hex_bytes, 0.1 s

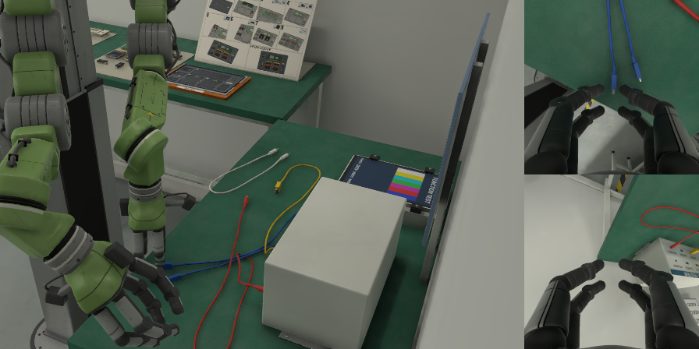R -116 577 526, 67 75 -2, 3 0 100, 20, tips 18 -18 147, 18 18 147, -18 18 147, -18 -18 147. L -196 732 843, 0 100 0, 11 0 -99, 20, tips 18 18 146, 18 -18 146, -18 -18 146, -18 18 146. Base. Camera 769, 2 54 84, 100 -3 0

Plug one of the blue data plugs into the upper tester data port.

800800800800800800D768008008008008008008008008008008008007FF802849800800800D6B800800800800800800800800800800800800800800800
